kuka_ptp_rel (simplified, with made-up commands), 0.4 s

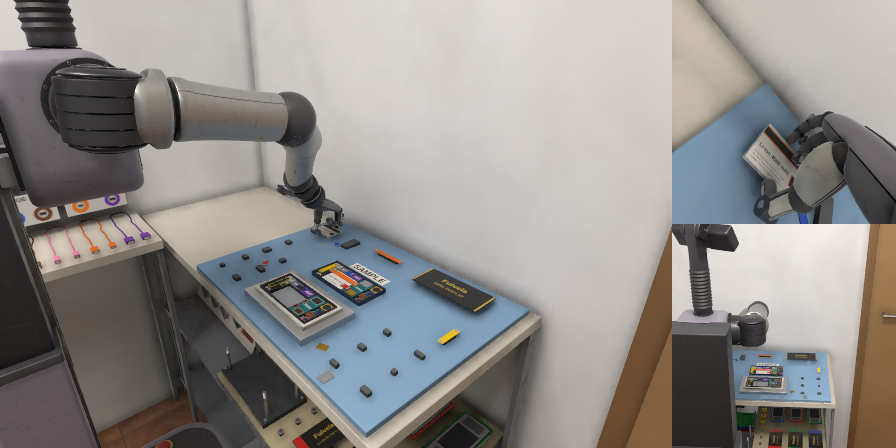R joints 84 3 51 67 52 44 -84, 577 58 20, 0 0 -100, 100 1 0, 32, tips 13 9 91, 13 69 91, 5 37 62, -8 34 55. Torso joints 795. Base. Camera -28 -756 486, 56 72 -40, 78 -62 -2

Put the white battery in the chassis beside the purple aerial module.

PTP_REL {A1 0.05, A2 0.00, A3 0.02, A4 -0.12, A5 0.20, A6 -0.07, A7 -0.22}
GRIP(12.2)
SET_thumb({thumb_x 0.0, thumb_y 3.3, thumb_z 0.3})
SET_index({index_x -0.1, index_y -2.3, index_z -0.9})
SET_middle({middle_x 0.0, middle_y 0.0, middle_z -2.7})
SET_ring({ring_x 0.0, ring_y -0.1, ring_z -1.3})
